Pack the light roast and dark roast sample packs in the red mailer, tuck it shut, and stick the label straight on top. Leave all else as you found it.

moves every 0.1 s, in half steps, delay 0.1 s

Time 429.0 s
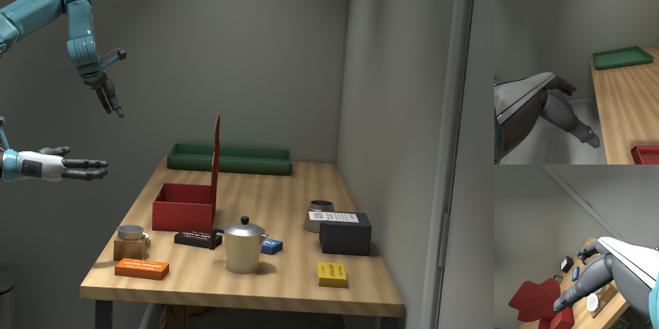C512 R417584652560498580579516440096t515488623i521606624m504606625e303602606 L413574775545588517536500407096t515512623i521394624m504394625e375497796

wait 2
L497504499497498502500
L492508498490494504500
L486512497484490505500e486500511
L481516493477488508500e480498513
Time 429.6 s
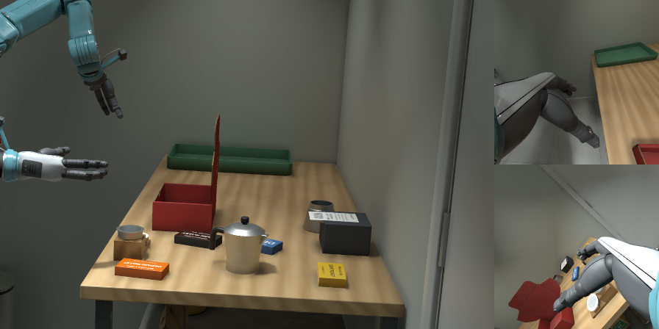C512 R417584652560498580579516441096t515488623i521606624m504606625e303602606 L412575774542590513540495408096t515512623i521394624m504394625e374498798

L480520487470484509500e476502518
L477522479463480512500e470506524
L476522470455478512500e466512529
L478518457446474508500e460512530
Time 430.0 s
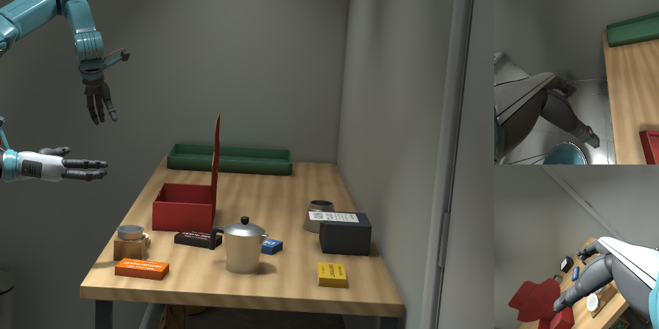C512 R417584652560498580579516441096t515488623i521606624m504606625e303602606 L407580769534594494553476419096t515512623i521394624m504394625e368499802

L482510443436470508500e456516531
L491498430429468505500e454522532
L505484419423466502500e453530535
L519464412415462497500e452536533
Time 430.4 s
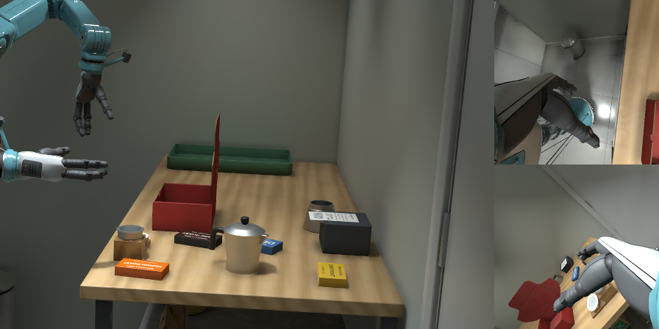C512 R417584652560498580579516441096t515488623i521606624m504606625e303602606 L405580753537582457569445454096t515512623i521394624m504394625e359503809

L537440410409458494500e454544532
L556414417404454490500e456554531
L574390434400450488500e459562529
L588370460399444486500e464570525
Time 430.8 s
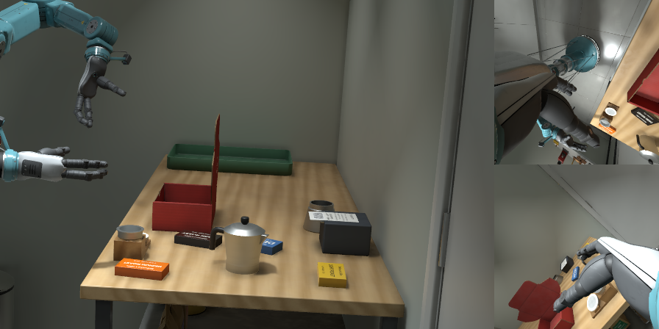C512 R417584652560498580579516441096t515488623i521606624m504606625e303602606 L417561735561539431570432523096t515512623i521394624m504394625e350513815

L599356491397440487500e471576521
L604354526396436490500e481586515
L606366563398434496500
L604390592400434507500
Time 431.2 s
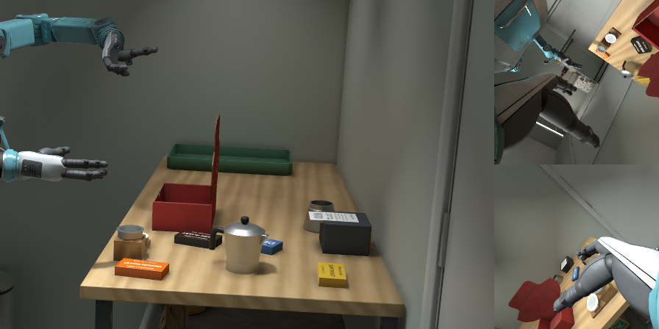C512 R417584652560498580579516441096t515488623i521606624m504606625e303602606 L439529740590490457539472588096t515512623i521394624m504394625e345529819

L600422612404438516500e510588496
L595460615407442526500e521584489
L588502605413448539500e531580482
L578538578420460549500
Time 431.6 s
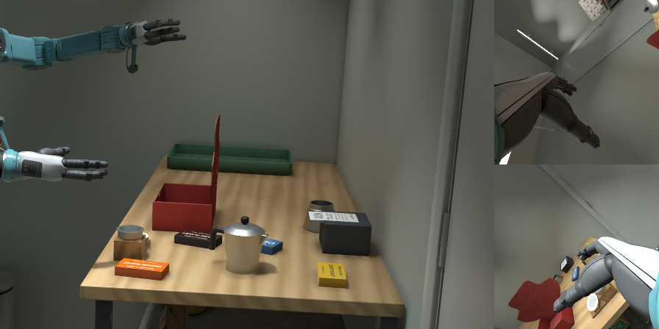C512 R417584652560498580579516441096t515488623i521606624m504606625e303602606 L460519765600496505497539592096t515512623i521394624m504394625e349546817

L568570544428472558500e547572470
L556586507434484564500e554564466
L542596469442498568500e556554462
L524592442449510568500e556540462
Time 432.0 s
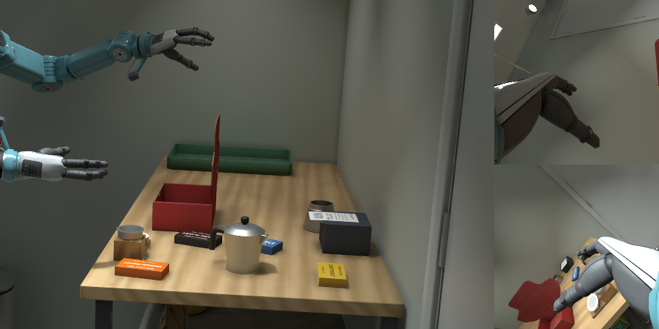C512 R417584652560498580579516440096t515488623i521606624m504606625e303602606 L472539768589545508460567563096t515512623i521394624m504394625e360558810

L506582425457520566500e553526464
L490570418463524564500e547514470
L479556423465526560500e540506474
L472542437467526557500e532500480
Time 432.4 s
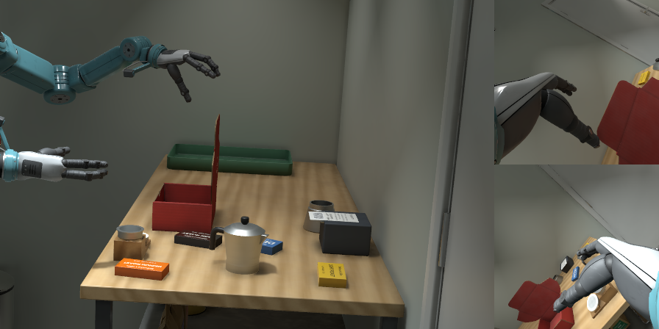C512 R417584652560498580579516440096t515488623i521606624m504606625e303602606 L469555751558579478439559552096t515512623i521394624m504394625e370562803

L468530454468524551500e523496488
L468520468471520547500e516496492
L470512483470514543500e511492498
L472504494473510539500e506490501
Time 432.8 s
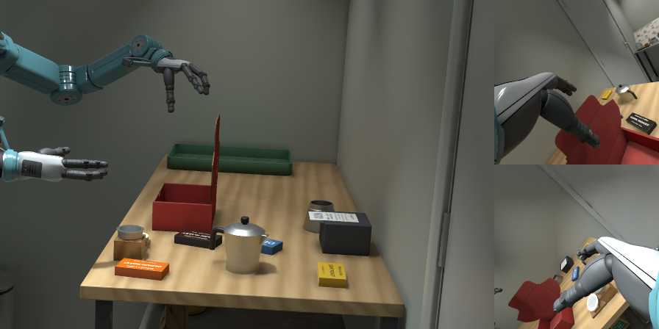C512 R417584652560498580579516440096t515488623i521606624m504606625e303602606 L461560742523585453428547550096t515512623i521394624m504394625e373561801

L476500503475508535500e502490503
L481496507478506528500e501492502
L485494507482504524500e499494503
L488494508484504520500e499494503
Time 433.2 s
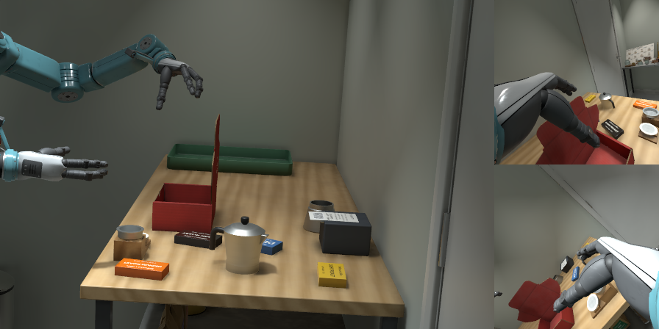C512 R417584652560498580579516441096t515488623i521606624m504606625e303602606 L456559743503579439420539547096t515512623i521394624m504394625e374560802

L491494508488502515500
L494494506491502508500
L497496502494500506500
hold
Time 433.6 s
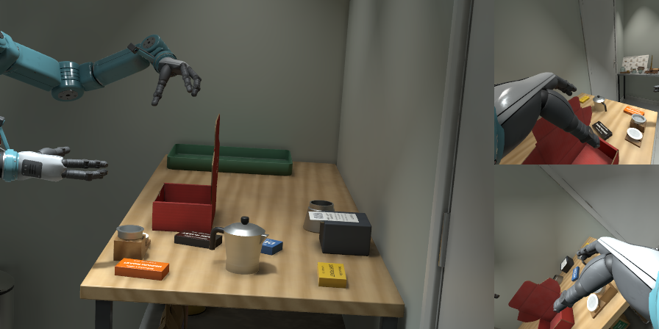C512 R417584652560498580579516441096t515488623i521606624m504606625e303602606 L455558744496574433418535545096t515512623i521394624m504394625e374559802

L500500500500500500500
hold
hold
R501500497
R508502483495500503500t500506501i500494501m500494500
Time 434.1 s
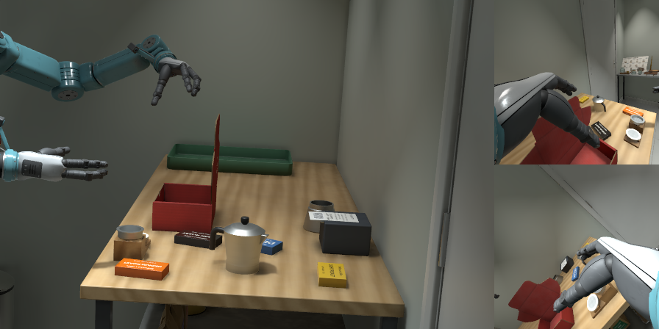C512 R417584652560498580579516441096t515488623i521606624m504606625e303602605 L455558744496574433418535545096t515512623i521394624m504394625e374559802

R517504463487498506500t500511501i500489501m500488500
R525508446482498509500t500511501i500488501m500488500
R531510433477498512500t500506500i500494500m500489500
R535508421472498516500t500505500i500496500m500495500
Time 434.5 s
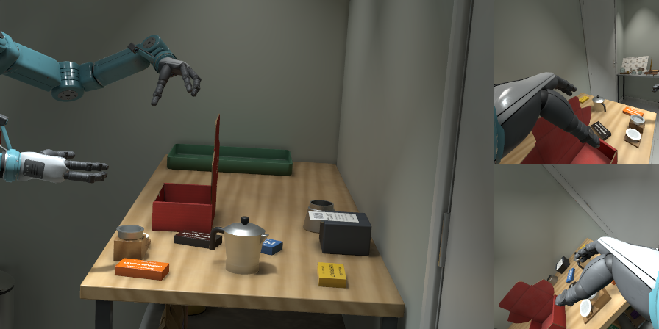C512 R421585644559509580579514440081t515499624i521594626m504595625e310599591 L455558744496574433418535545096t515512623i521394624m504394625e374559802

R538508414470498517500i500499500m500499500
R538506414469498518500t500508501i500495500m500499500e553430393
R536506415467498519500t500501500i500500499e551418401
R534504416466498517500t500504500i500498500m500498500 L500500500
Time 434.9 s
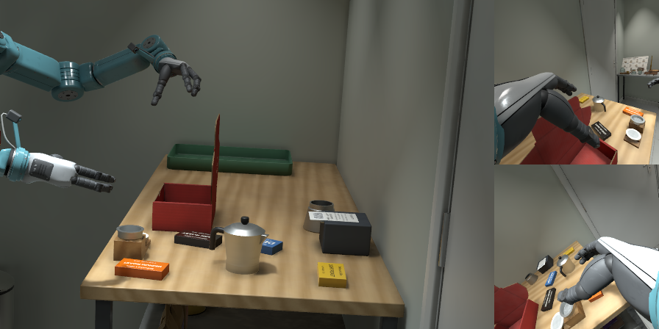C512 R429588626555534576579510439072t515504625i521590626m504592625e321585569 L455558744496574433418535545096t515512623i521394624m504394625e374559802

R533502417466496517500t500499500m500499500
R533502417467496519500t500499500
R533500417467498519500
R531498418466498517500
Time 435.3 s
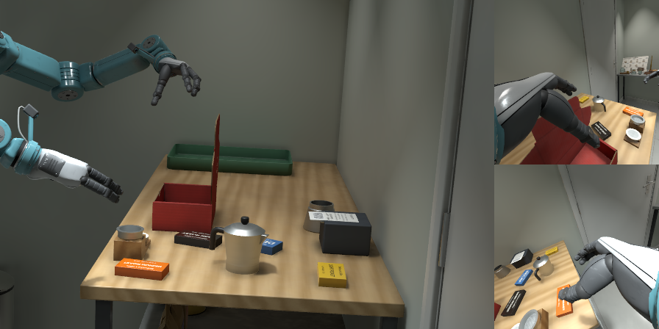C512 R435589608547558567579506439071t515504625i521590625m504590625e329567556 L455558744496574433418535545096t515512623i521394624m504394625e373559802

R531498418466498517500i500501500
R530498417467498519500
R530498417469496518500
R530496417468496516500
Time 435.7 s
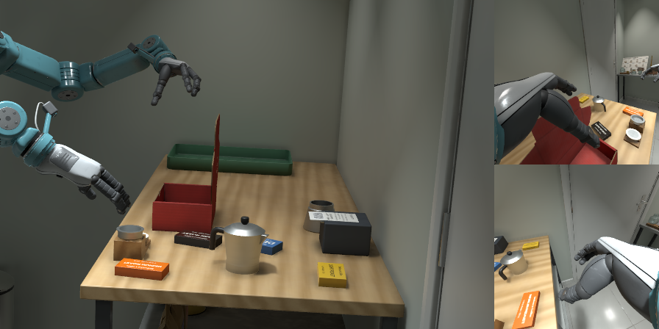C512 R441590589537578551580501440072t515504625i521590626m504590625e336557553 L455558744496574433418535545096t515512623i521394624m504394625e374559802

R530496417466498517500
R530496417466498517500
R531498414467498519500
R531498414467496519500
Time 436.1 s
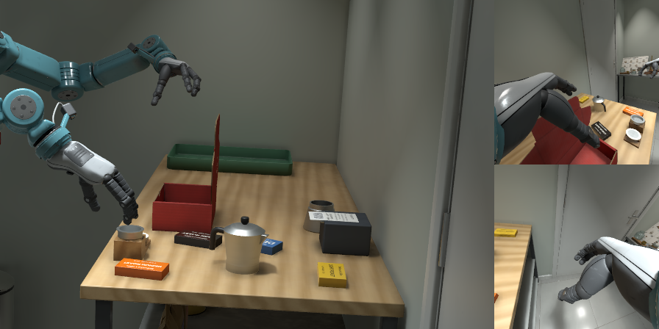C512 R447589571525592531581497442072t515504625i521591626m504590625e345557555 L455558744496575433418535545096t515512623i521394624m504394625e374559802

R529498415466496517500
R530498417466498517500
R532500416466498517500
R533500415466498517500
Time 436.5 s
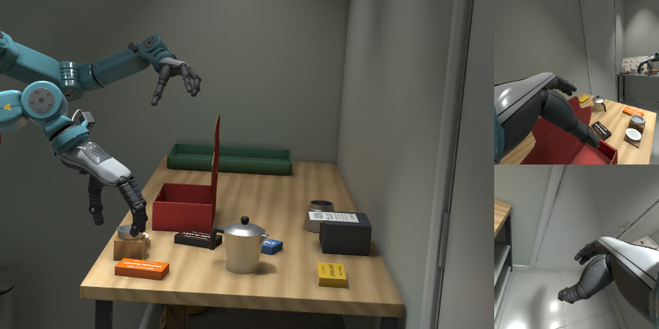C512 R453589552512599509583495445072t515504625i521591626m504590625e356556559 L454558744496575433418535545096t515512623i521394624m504394625e374559802

R532502416466496517500
R533502417466496517500
R531504423466498514500
R528504432470498512500
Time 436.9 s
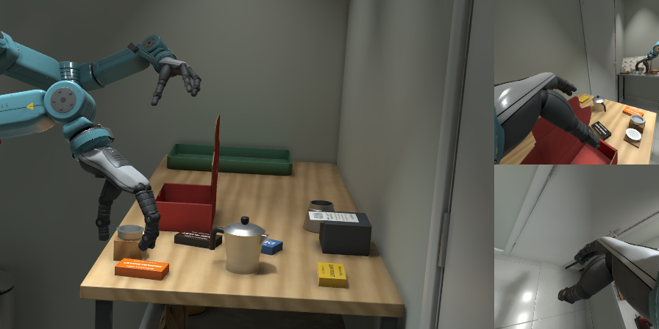C512 R459590533499599486585493448072t515504625i521591626m504590625e369553565 L455558744496575433418535545096t515512623i521394624m504394625e374559802

R526504443474498512500
R520504457482498509500
R514502470487498506500
R508502483491500501500
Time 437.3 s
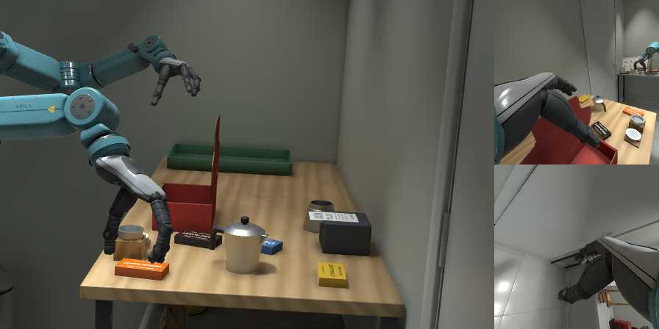C512 R463590522491595471587493451072t515504625i521591626m504590625e379549572 L455558744496575433418535545096t515512623i521394624m504394625e374559802

R503500493496500500500
hold
hold
hold
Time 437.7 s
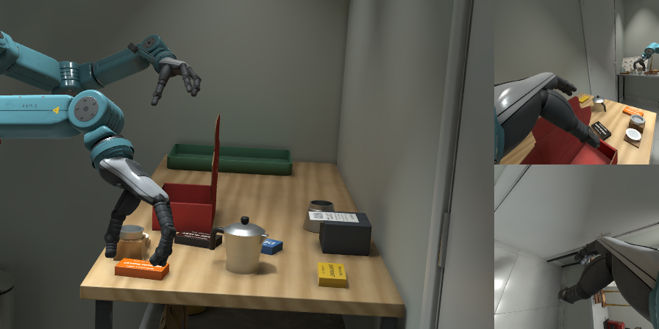C512 R464590520490594468587492451072t515504625i521591626m504590625e379548572 L455558744496574433418535545096t515512623i521394624m504394625e374559802

B502502504
B507507514
B513513528
B519520543
B525527555
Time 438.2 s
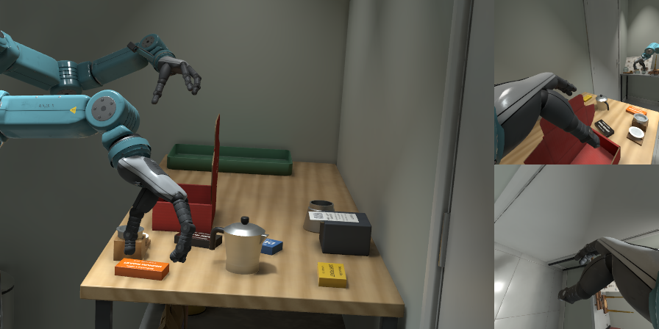C512 R477591532493594468590492456072t515504625i521591626m504590625e394548583 L455558755500575433415535540096t515512623i521394624m504394625e369559811

B529532563
B531534568
B531534570
B530533568
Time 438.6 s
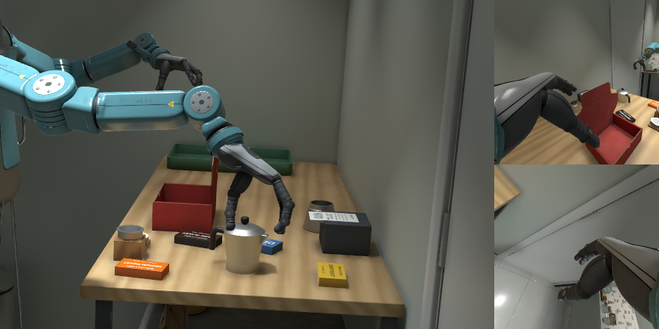C512 R518591582499594467596492475072t515504625i521591626m504590625e427548615 L451558795513574435409535522096t515512623i521394624m504394625e356559834

R499500498 B528531563
B524527555
B519521544
B513514530
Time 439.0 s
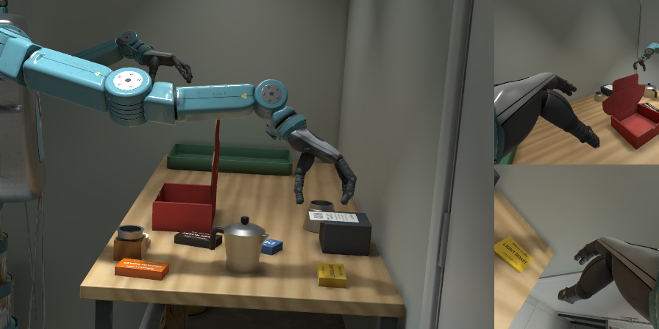C512 R546591633505594467599492493072t515504625i521591626m504590625e448548647 L441558831525574438407535505096t515512623i521394624m504394625e341559850

B507507515
hold
hold
hold
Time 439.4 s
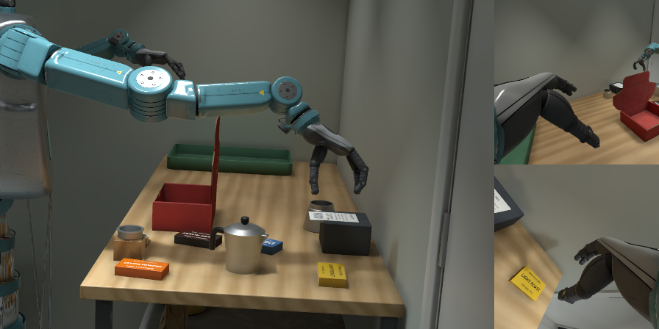C512 R550591645506594467600492497072t515504625i521591626m504590625e451548652 L437558838527574439406535501096t515512623i521394624m504394625e338559852

hold
hold
hold
hold
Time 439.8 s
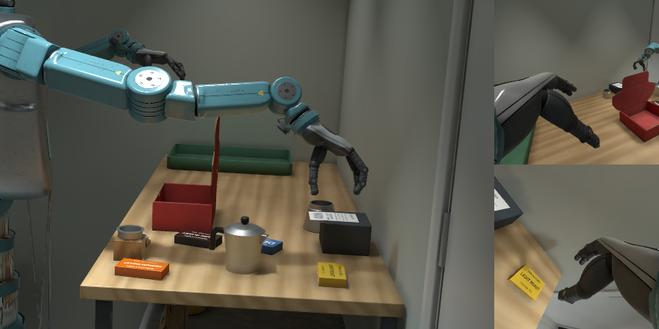C512 R550591645507594467600492497072t515504625i521591626m504590625e451548652 L437558838527574439406535501096t515512623i521394624m504394625e338559852

R500502500 L500502500
R500512500e501516502 L501512502e507520496
R501528502e502540503 L501528502e513546494
R501546502e503558501 L502544499e513562494
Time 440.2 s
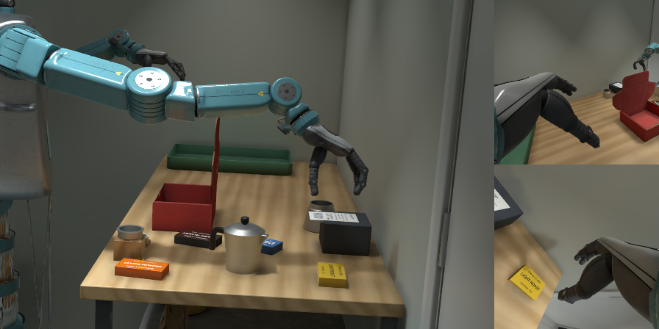C512 R550592645507594467600492497072t515504625i521591626m504590625e451552652 L437560838527574439407535501096t515512623i521394624m504394625e340564851

R502556499e503564501 L502554499e510566494
R502548499e502558499 L500548500e508558497
R500542500e503556498 L500542500e507552500
R499538498e502554496 L500538500e507548500
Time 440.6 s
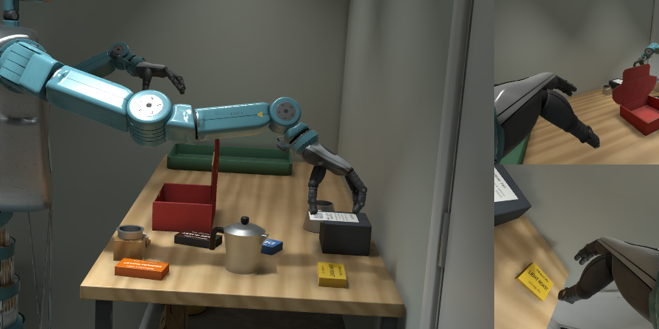C512 R551603645507594467600492497072t515504625i521591626m504590625e452565652 L438570838527574439407535501096t515512623i521394624m504394625e341576850

R499536498e502552496 L500536500e506546501
R500534500e502550496 L500536500e506546501
R500534500e503552498 L500536500e507548500
R500526500e505552497 L499528498e509546504
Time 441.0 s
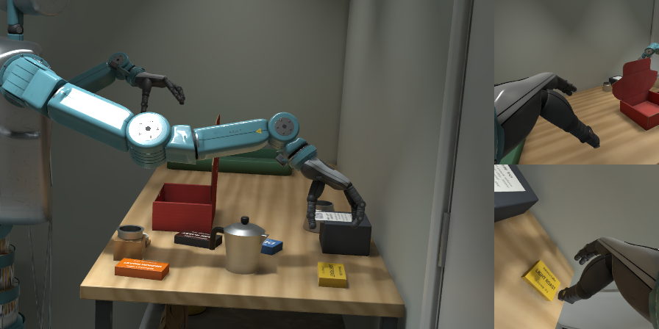C512 R550611645507594467600492497072t515504625i521591626m504590625e452576651 L438578838527574439406535501096t515512623i521394624m504394625e342586850

Re503538498 Le509532504
R499500498 L497500499
hold
hold
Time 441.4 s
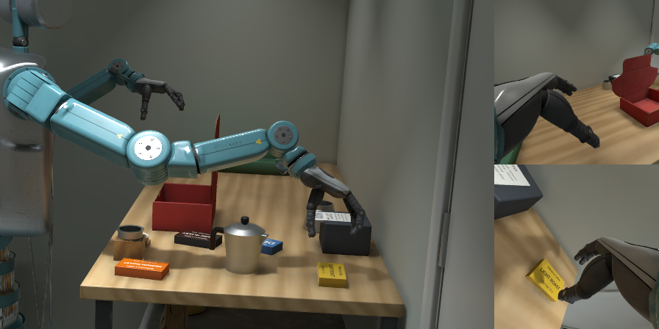C512 R550613645507594467600492497072t515504625i521591626m504590625e452581650 L437580838527575439407536501096t515512623i521394624m504394625e343590851

hold
hold
R498516501
R498530501
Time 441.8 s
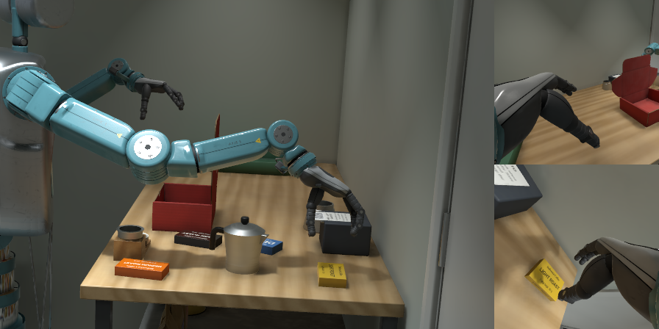C512 R550613645507594467600492497072t515504625i521591626m504590625e452581651 L437581838527574439406535501096t515512623i521394624m504394625e343590850

R498534501
R499528498
R499516498
R500506500
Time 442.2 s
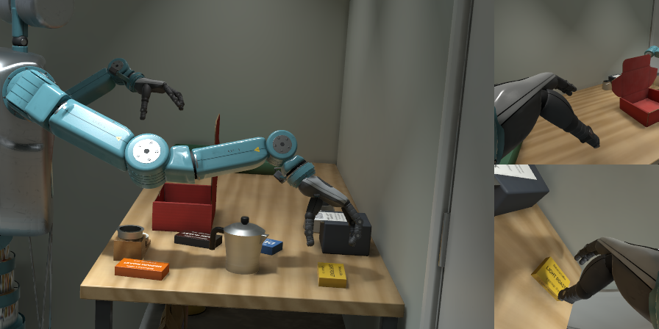C512 R550619645507594467600492497072t515504625i521591626m504590625e451583651 L437581838527574439406535501096t515512623i521394624m504394625e343590850

R500502500
hold
hold
hold
R501516497
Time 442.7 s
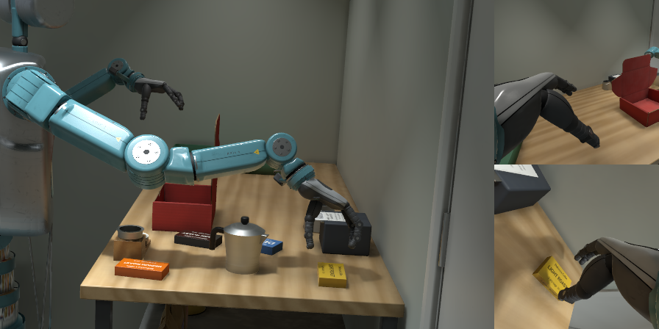C512 R550620645507594467600492497072t515504625i521591626m504590625e451583651 L437581838527574439406535501096t515512623i521394624m504394625e343590850

R502532496
R504544495
R503548493
R503546493
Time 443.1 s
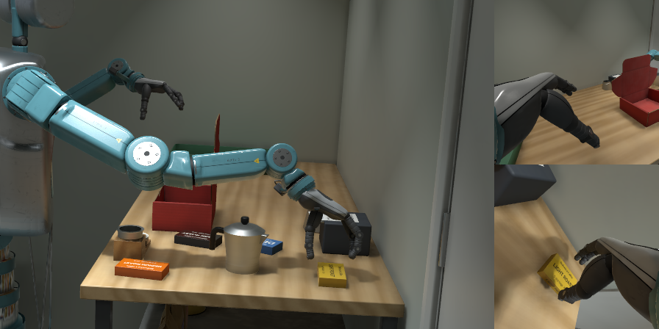C512 R551628643506594467600492497072t515504625i521591626m504590625e451585652 L437581838527574439406535501096t515512623i521394624m504394625e343590850

R501540494t500501500i500498500m500497500
R501530494t500504500i500496500m500495500
R500522496i500496500
R502510499i500496500
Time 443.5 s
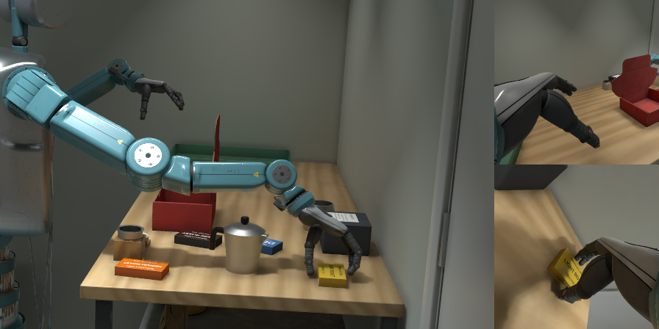C512 R551634642507594467600492497066t515506625i521587625m504586625e451586654 L437581838527574439406535501096t515512623i521394624m504394625e343590850

R500506500i500499500
Rt501506500i500496500m500498500 L502500499
Rt501506500i500497500
Rt501508500i500496500m500497500
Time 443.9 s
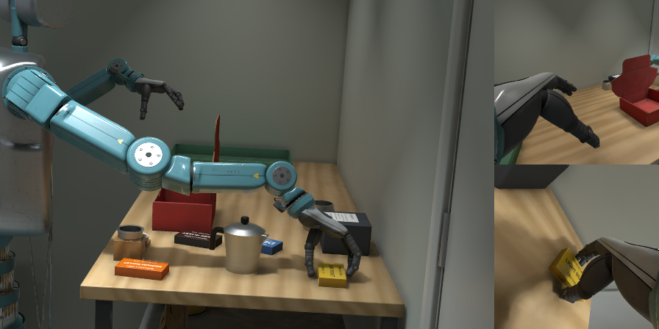C512 R551635642506594467600492497062t514507624i521584625m504584625e452585654 L437581838527574439406535501096t515512623i521394624m504394625e343590850

Rt501509500i500496500m500497500
Rt501509500i500496500m500496500
Rt502508500i500495500m500496500
Rt502508499i500495499m500496499
